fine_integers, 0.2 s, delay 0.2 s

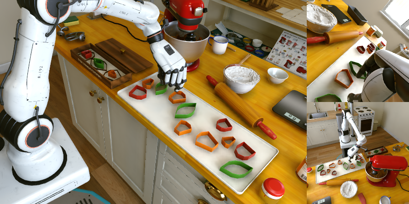R 619 23 997, -2 1 -100, 25 -97 -2, 31, tips 22 30 177, 22 103 178, 9 61 105, -14 57 94, -30 55 84. Base. Camera 39 -600 1649, 47 58 -67, 81 -58 6
61862,2334,99650,-31016,-4017,242,3106,2151,2972,17683,2172,10277,17793,907,6139,10518,-1420,5672,9424,-3006,5530,8425,0,0,0

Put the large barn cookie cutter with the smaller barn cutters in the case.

65242,-9041,99403,-31362,1847,220,3118,2167,3035,17685,2165,10222,17787,902,6172,10507,-1430,5693,9370,-2984,5565,8382,-9,-8,-1
